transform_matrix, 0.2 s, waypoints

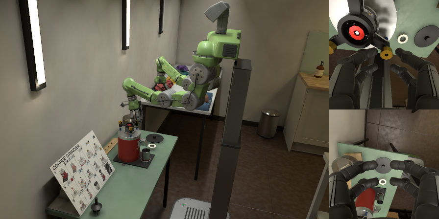R 474 -403 1050, 0 0 -100, -98 -21 0, 20, tips 19 -18 131, 18 18 130, -18 18 130, -18 -18 130. L 502 9 995, -27 -4 -96, 11 -99 1, 33, tips 18 29 148, 18 -20 146, -18 -21 147, -18 21 146. Base. Camera -53 1595 1811, 21 -89 -40, -96 -26 7
right matrix: 0.207 -0.978 -0.003 0.474 -0.978 -0.207 -0.004 -0.403 0.003 0.004 -1.000 1.050; gripper: 0.020; thumb: 0.019 -0.018 0.131; index: 0.018 0.018 0.130; middle: -0.018 0.018 0.130; ring: -0.018 -0.018 0.130
left matrix: 0.957 0.109 -0.269 0.502 0.103 -0.994 -0.036 0.009 -0.272 0.007 -0.962 0.995; gripper: 0.033; thumb: 0.018 0.029 0.148; index: 0.018 -0.020 0.146; middle: -0.018 -0.021 0.147; ring: -0.018 0.021 0.146
base: 0.000 0.000 0.000

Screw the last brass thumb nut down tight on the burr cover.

right matrix: 0.208 -0.978 0.000 0.470 -0.978 -0.208 0.003 -0.407 -0.003 -0.001 -1.000 1.050
left matrix: 0.956 0.102 -0.276 0.494 0.096 -0.995 -0.034 0.005 -0.278 0.006 -0.961 0.994; gripper: 0.043; thumb: 0.016 0.033 0.148; index: 0.018 -0.021 0.146
base: -0.001 0.000 -0.001
